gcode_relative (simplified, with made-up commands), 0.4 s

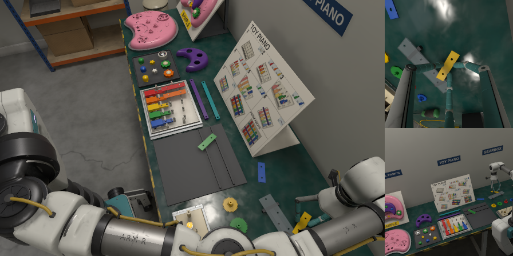R 658 -448 17, -21 2 -98, 35 -93 -9, 27, tips 0 -22 200, 16 11 199, -16 11 199. Base. Camera 304 -490 812, 22 54 -82, 90 -44 -5

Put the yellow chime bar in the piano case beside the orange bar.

G91 G1 X0.0 Y0.0 Z0.0 A0.0 B0.0 C0.0 S4.1
M100 (thumb) 0.0 2.2 -0.4
M100 (index) -4.0 -0.8 -1.3
M100 (middle) 4.8 -1.2 -1.7
